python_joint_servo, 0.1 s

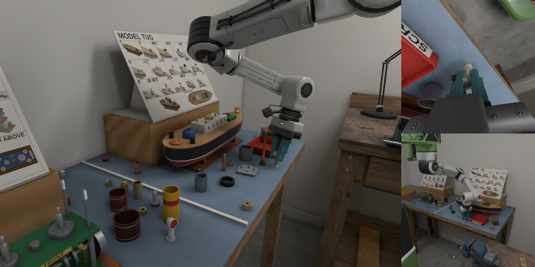R joints 8 76 124 120 -61 -84 -7, 468 -216 37, 16 20 -97, -77 64 0, 15. Torso joints 553. Base. Camera 466 618 376, 29 -90 -32, -95 -31 3
arm.servo_j([0.139, 1.328, 2.163, 2.092, -1.073, -1.466, -0.126])
arm.gripper.move(0.015)
torso.move(0.553)
base.move(0.000, 0.000, 0.000)

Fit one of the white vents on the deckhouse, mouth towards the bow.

arm.servo_j([0.138, 1.335, 2.156, 2.101, -1.081, -1.472, -0.128])
arm.gripper.move(0.009)
